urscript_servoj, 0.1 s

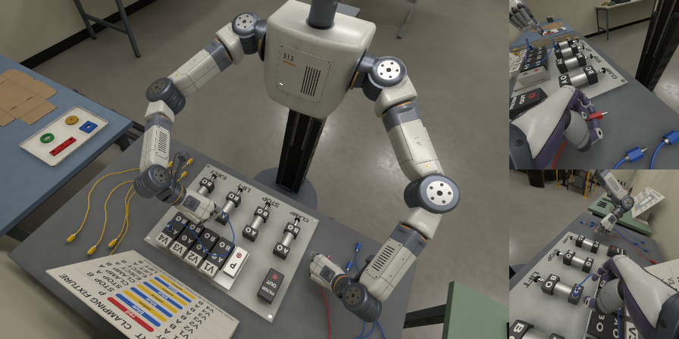R joints 66 27 -69 68 107 -81 -47, 546 -72 134, -34 1 -94, 3 100 0, 21, tips 15 22 124, 15 71 125, 7 43 74, -10 40 66, -21 39 60. L joints 63 45 -86 57 122 -88 -83, 475 315 23, -45 4 -89, 8 100 0, 2, tips 18 -33 107, 18 -57 108, 6 -44 66, -10 -40 59, -22 -41 53. Torso joints 764. Base. Camera 814 211 897, -51 -26 -82, -50 87 3
servoj([1.1507, 0.4628, -1.2010, 1.1936, 1.8638, -1.4066, -0.8183]) # right
rq_move(200) # right
set_thumb([0.015, 0.022, 0.124]) # right
set_index([0.015, 0.071, 0.125]) # right
set_middle([0.007, 0.043, 0.074]) # right
set_ring([-0.010, 0.040, 0.066]) # right
set_little([-0.021, 0.039, 0.060]) # right
servoj([1.0910, 0.7905, -1.5012, 0.9873, 2.1315, -1.5445, -1.4416]) # left
rq_move(250) # left
set_thumb([0.018, -0.033, 0.107]) # left
set_index([0.018, -0.057, 0.108]) # left
set_middle([0.006, -0.044, 0.066]) # left
set_ring([-0.010, -0.040, 0.059]) # left
set_little([-0.022, -0.041, 0.053]) # left
set_torso([0.764])
set_base([0.000, 0.000, 0.0000])

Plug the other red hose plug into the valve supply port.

servoj([1.1504, 0.4725, -1.1982, 1.2143, 1.8600, -1.3898, -0.7859]) # right
set_thumb([0.015, 0.022, 0.125]) # right
set_ring([-0.010, 0.040, 0.065]) # right
set_little([-0.021, 0.039, 0.059]) # right
servoj([1.1684, 0.8746, -1.4883, 1.0940, 2.1286, -1.5071, -1.4209]) # left
rq_move(255) # left
set_thumb([0.019, -0.045, 0.101]) # left
set_index([0.021, -0.046, 0.101]) # left
set_middle([0.006, -0.044, 0.063]) # left
set_ring([-0.010, -0.041, 0.057]) # left
set_little([-0.022, -0.042, 0.051]) # left
set_torso([0.763])
set_base([0.000, 0.000, -0.0004])
